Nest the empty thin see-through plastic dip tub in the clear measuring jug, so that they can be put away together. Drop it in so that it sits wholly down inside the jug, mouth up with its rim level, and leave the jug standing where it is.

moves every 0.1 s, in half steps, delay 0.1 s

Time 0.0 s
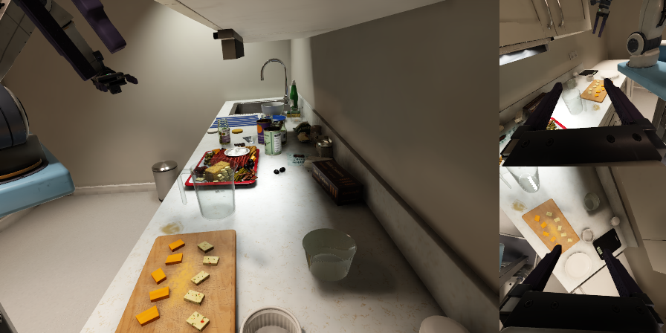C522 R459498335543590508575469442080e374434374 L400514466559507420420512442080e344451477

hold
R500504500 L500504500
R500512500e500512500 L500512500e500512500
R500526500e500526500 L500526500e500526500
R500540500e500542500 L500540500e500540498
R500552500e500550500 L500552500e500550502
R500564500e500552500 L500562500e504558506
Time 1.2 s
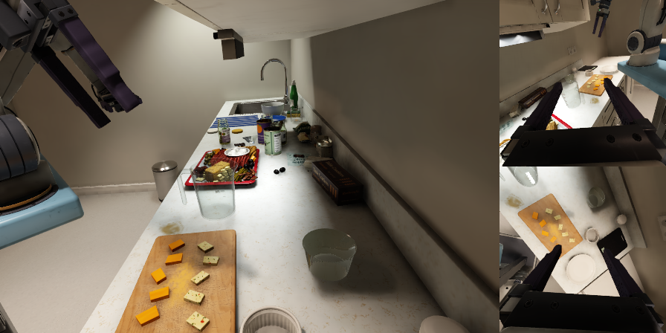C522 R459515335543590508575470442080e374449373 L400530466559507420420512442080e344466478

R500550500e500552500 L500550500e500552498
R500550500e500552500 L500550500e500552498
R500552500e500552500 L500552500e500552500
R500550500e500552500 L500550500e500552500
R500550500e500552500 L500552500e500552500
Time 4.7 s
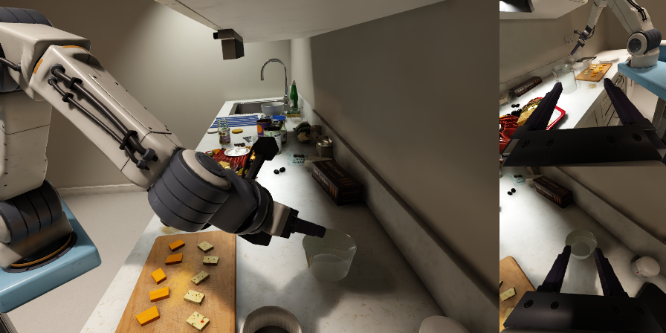C522 R520568348556560556571500429045e428492342 L400557466559507420420512442080e344494477

R516516518486500516500
R524526528478498524500
R528530530472500528500
R530534532468500530500
R532534532466500530500
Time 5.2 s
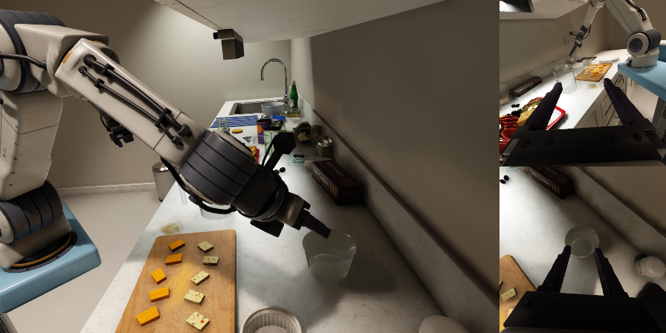C522 R523571352548572550571501430045e432493345 L400557466559507420420512442080e344494477

R532536532468500530500
R532538530468500530503
R528546528468502532500
R526556526468502530505
R522564522470502528500
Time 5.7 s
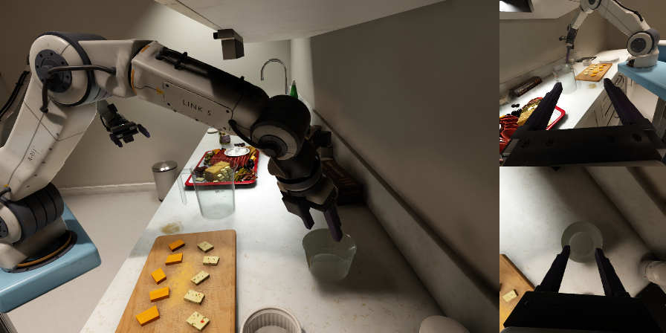C522 R530579359529591530571501430048e443500353 L400557466559507420420512442080e344494477

R516570518472500526503
R510566512476500522500
R506558508482500516500
R504538504490500510500
hold
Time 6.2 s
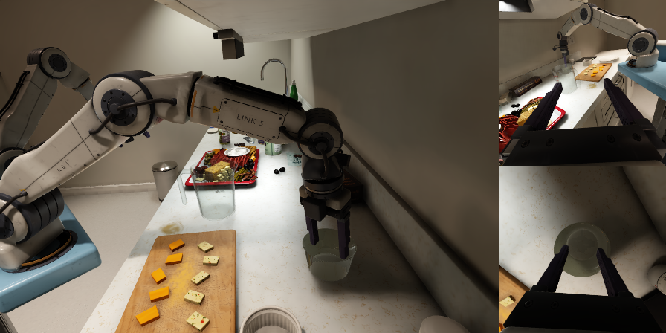C522 R533593363511599512571500429054e455514360 L401557466559507420420512442080e344494477

hold
hold
hold
R500498500500500500526
R500496500
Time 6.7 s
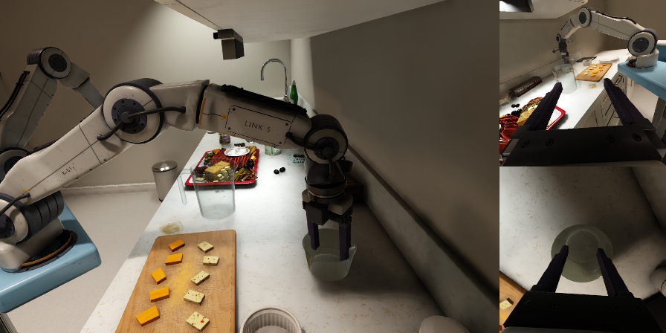C522 R534596363509599510571500430057e456516360 L400557466559507420420512442080e344494477

R500494500
R498492500502500498500
R494478506508496494500
R488458512518492490500
R480436524528486484500
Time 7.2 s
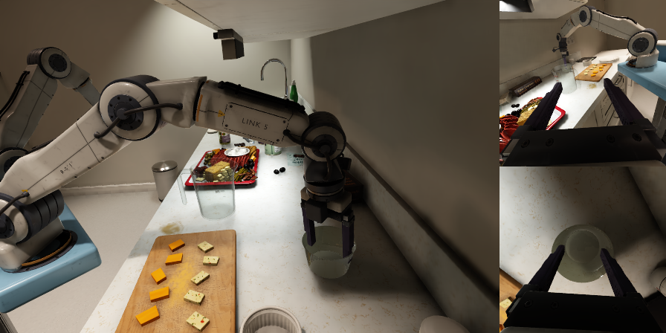C522 R533593363511599512572501430069e455515360 L401557466559507420420512442080e344494477

R472422532534484480500
R461414541538482475500
R451410547538484475500
R435412557538484475500
R423414567534484476500
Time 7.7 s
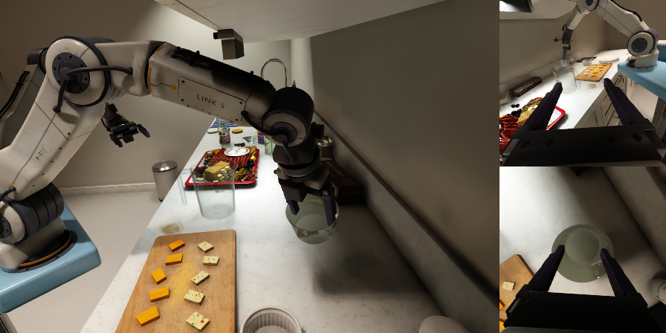C522 R526576371523589538580505440069e443500357 L400557466559507420419512442080e344494477

R409424575530486478500
R401432579526488480500
R397440581524490482500
R395442581524490482500
R397444579522490484500
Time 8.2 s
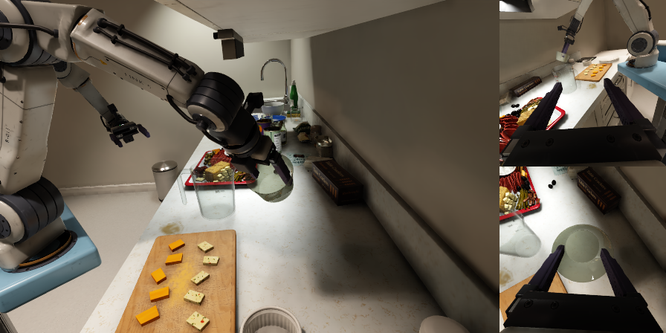C522 R506561387532575558586503448069e421484359 L400557466559507420419512442080e344494477

R399448575522492484500
R415456565518494486500
R433466549514494490500
R460478531
hold
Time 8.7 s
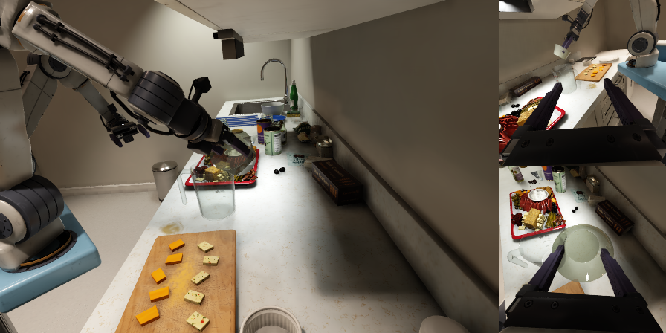C522 R487551401537562569588500453069e400477363 L400557466559507420419512442080e344494477

hold
hold
hold
hold
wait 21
R488502514490498504500
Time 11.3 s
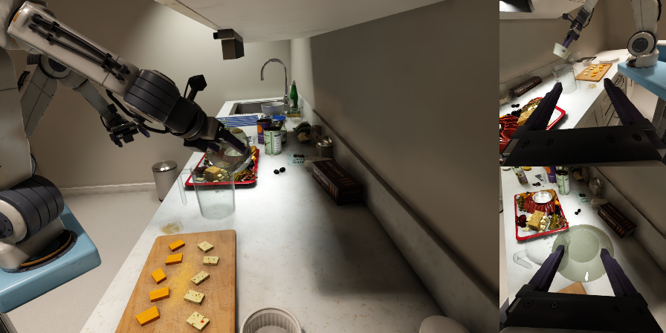C522 R486550402536562570589500454069e398477363 L400557466559507420420512442080e344494477

R476504530480496508500
R463506547468494512500
R457506555462492517500
R453506557458490519500
R453506559458490519500
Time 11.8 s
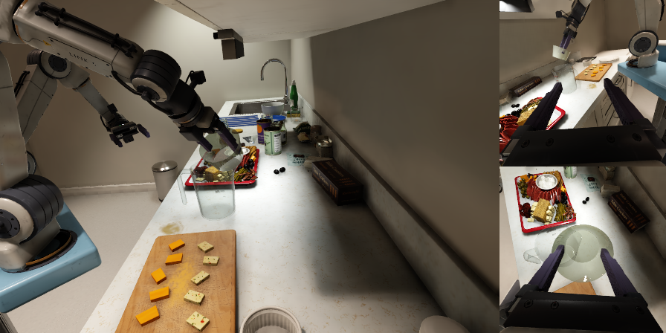C522 R480552410528576558590499457070e394477365 L400557466559507420420512442080e344494477

R455514555458490519500
R459526553458490519500
R467548544460492519500
R474566536464494516500
R484580524470496514500
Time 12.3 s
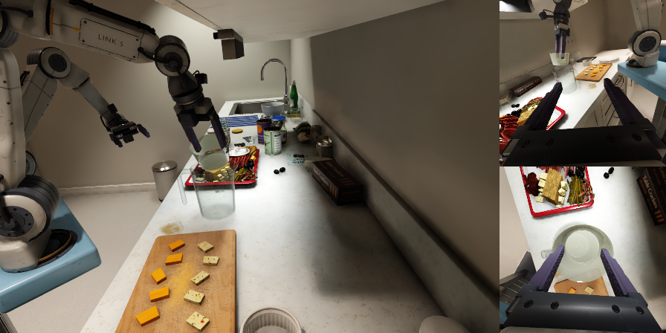C522 R471557421513593533593499464070e397477369 L400557466559507420420512442080e344494477

R492582516476498510500
R498580508482500508500
R500578504486500506500
R500574500490500504500
R500570500492500502500
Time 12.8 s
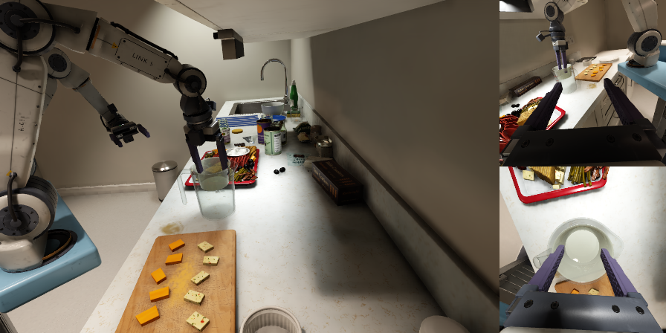C522 R469575424506598517594500465070e408480378 L400557466559507420420512442080e344494477

R500564500494500502500
R500558500494500502500
R500548500
R498538498
R498524498
